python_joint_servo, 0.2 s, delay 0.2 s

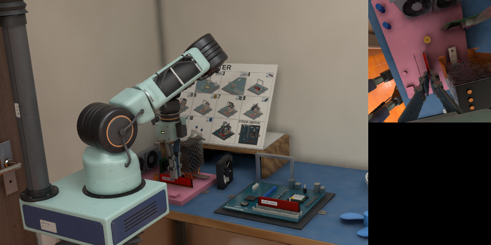R joints 16 70 60 89 113 -63 -28, 547 197 48, 0 -1 -100, 100 0 0, 5. Torso joints 389. Base. Camera -940 -894 726, 79 55 -27, 55 -83 -8
arm.servo_j([0.280, 1.216, 1.053, 1.553, 1.978, -1.099, -0.495])
arm.gripper.move(0.005)
torso.move(0.389)
base.move(0.000, 0.000, 0.000)

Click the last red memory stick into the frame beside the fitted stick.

arm.servo_j([0.435, 1.117, 1.103, 1.675, 2.020, -1.108, -0.552])
arm.gripper.move(0.000)
